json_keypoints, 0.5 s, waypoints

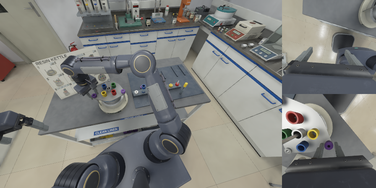R 461 125 167, -1 1 -100, -63 78 1, 36. L 271 341 286, 0 0 -100, 0 -100 0, 110. Base. Head -22 55. Camera 39 -25 659, 53 -22 -82, -37 -93 0
{"right": {"points": [461.5, 124.7, 287.4, 478.4, 103.7, 167.2, 443.4, 147.3, 167.7]}, "left": {"points": [271.3, 340.9, 405.9, 271.1, 275.8, 285.9, 271.1, 405.8, 285.8]}, "base": [0.0, 0.0, 0.000], "head": [-0.384, 0.960]}

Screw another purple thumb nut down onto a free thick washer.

{"right": {"points": [461.5, 124.4, 287.0, 467.0, 117.2, 166.9, 454.5, 132.8, 167.1]}, "left": {"points": [271.5, 340.9, 405.9, 271.2, 275.8, 285.9, 271.3, 405.8, 285.8]}, "base": [0.1, 0.2, 0.000]}
